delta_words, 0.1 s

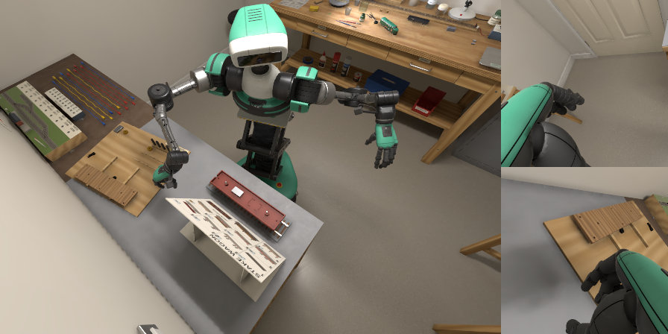R -414 899 498, 1 100 0, -100 1 3, 25, tips 15 19 124, 15 74 125, 7 44 74, -10 40 66, -21 39 59. L 454 796 566, 0 100 0, -10 0 100, 96, tips 15 12 123, 21 -106 124, 4 -106 125, -13 -107 122, -28 -104 102. Base. Camera 1826, -5 84 55, 100 5 0

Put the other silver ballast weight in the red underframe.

R left 37 down 23 near 21 cw 5 tipleft 1 open 1t500500500i500500499m500500499r500500500l501499499 L down 1 tipaway 0 B500500500
